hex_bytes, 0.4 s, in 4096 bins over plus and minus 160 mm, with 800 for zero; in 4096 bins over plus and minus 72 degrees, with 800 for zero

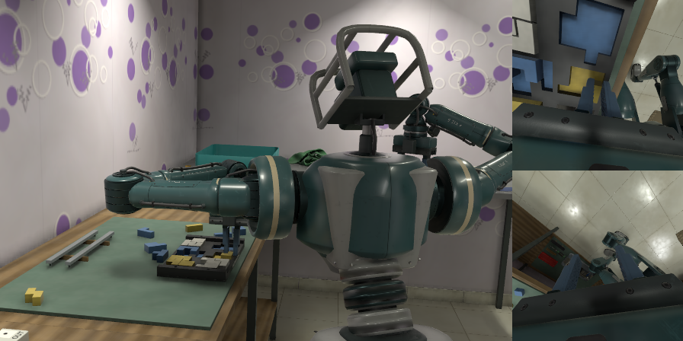R 450 278 1581, 0 100 -1, 77 0 -64, 57. L -51 459 1439, 0 100 -1, 99 0 -14, 13. Base. Camera 499, 1 17 99, 100 -3 0

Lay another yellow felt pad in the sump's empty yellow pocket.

8008008008008008007AA8017FC8098008007F3BF2800800800
